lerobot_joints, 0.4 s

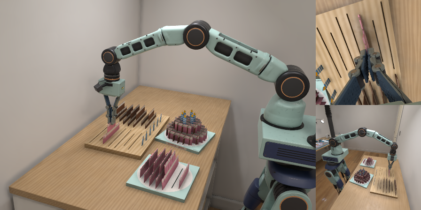R joints -1 64 -3 52 3 65 -90, 699 -8 98, 0 0 -100, 100 -4 0, 1. Torso joints 433. Base. Camera 206 1111 669, 23 -90 -37, -96 -28 6
{"j1.pos": -0.7, "j2.pos": 63.6, "j3.pos": -3.0, "j4.pos": 51.7, "j5.pos": 2.8, "j6.pos": 64.6, "j7.pos": -89.7, "grip.pos": 1, "t1.pos": 432.7, "forward.pos": 0.0, "left.pos": 0.0, "turn_left.pos": 0.0}

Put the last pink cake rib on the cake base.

{"j1.pos": -0.7, "j2.pos": 61.0, "j3.pos": -2.9, "j4.pos": 51.2, "j5.pos": 2.5, "j6.pos": 67.7, "j7.pos": -89.6, "grip.pos": 0, "t1.pos": 432.8, "forward.pos": 0.1, "left.pos": -0.1, "turn_left.pos": 0.0}
